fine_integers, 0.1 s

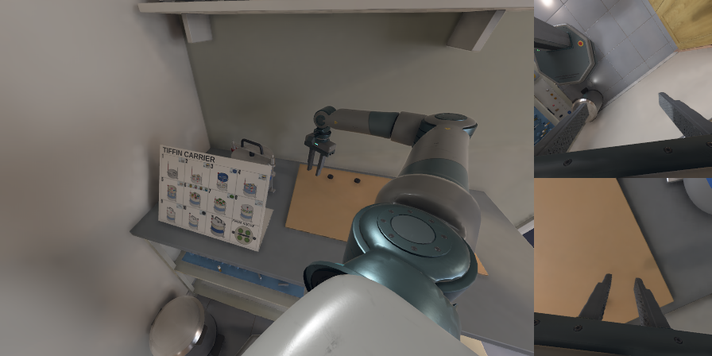R 425 -682 926, 0 0 -100, 99 -12 0, 41. L 198 553 1194, 0 0 -100, 0 100 0, 128. Base. Head -45 41. Camera 111 -60 1460, 53 -53 -66, -70 -71 0
42451,-68221,92635,-23462,-20832,19,4117,19809,55312,119384,15,-31402,7,12800,0,0,0,-7779,7219

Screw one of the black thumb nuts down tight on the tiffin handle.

39596,-71826,92624,-21251,-23071,29,4117,19837,55338,119370,15,-31405,-10,12800,9,16,4,-7772,7218
